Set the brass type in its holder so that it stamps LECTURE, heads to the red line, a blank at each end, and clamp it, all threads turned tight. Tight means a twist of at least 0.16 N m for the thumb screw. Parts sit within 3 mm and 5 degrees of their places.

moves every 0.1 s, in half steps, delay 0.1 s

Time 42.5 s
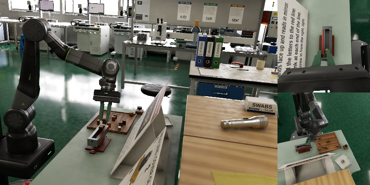C519 R469618503494589454401500513016e389529543

R488498477
hold
hold
hold
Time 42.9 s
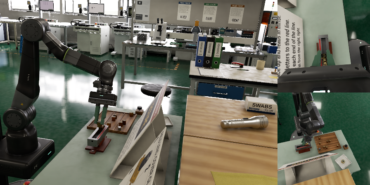C519 R465618496491589455402500520016e389529541

hold
R498500501
R499500503
hold
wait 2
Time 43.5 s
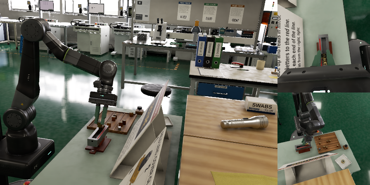C519 R466618497491589455402500520016e389529541

R497508499498502501500
R495518499
R497522499
R497518499
R498516501
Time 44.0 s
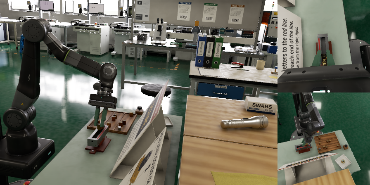C519 R465621496490588454402500521016e391530541

R498514501
R498512501
R499510503
R500506504
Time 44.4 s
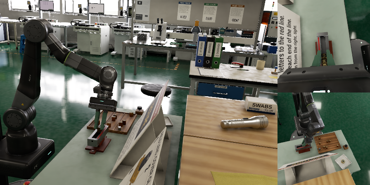C519 R465625496490588454402500521016e392530541

R499502505500500500510
hold
R499500503
hold
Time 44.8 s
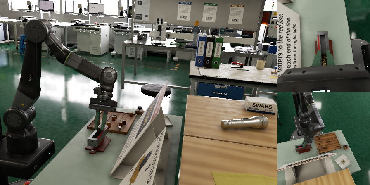C519 R465625497490588454402500521016e393530542

hold
hold
R497488499
R499478503
R508468521499496498500
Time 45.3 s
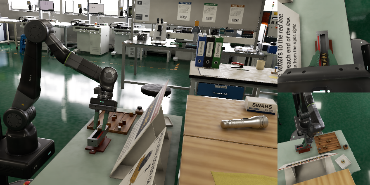C519 R465625497490588454402500521026e392530542

R519466542500488500500
R531474570500480500500
R539490591500476500500
R543498602500472500500
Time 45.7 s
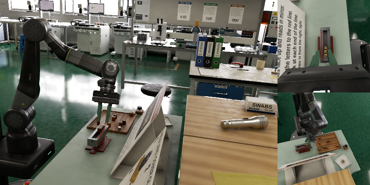C519 R469619506494588453401500513026e390529544

R546500603500472500500
R545502601500472500500
R545502601500472500500
R544500604502472499500
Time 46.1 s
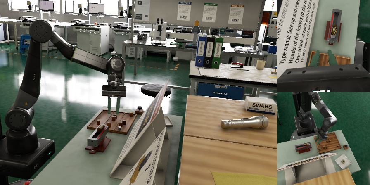C519 R479618528503588452400500493026e393531550

R544500604502472499500
R543500602502472499500
R545500601500472500500
R545502601500472500500
